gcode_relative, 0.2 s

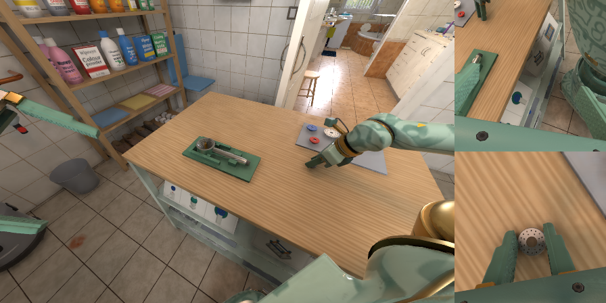R 382 -471 15, 41 9 -91, 21 -98 0, 30. L 385 100 280, -30 -75 -60, -70 59 -40, 110. Base. Camera 193 -35 432, 63 -31 -71, -44 -90 0

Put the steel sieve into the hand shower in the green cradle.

T1 G91 G1 X0.8 Y2.1 Z23.9 A0.0 B0.0 C0.0 S24.7
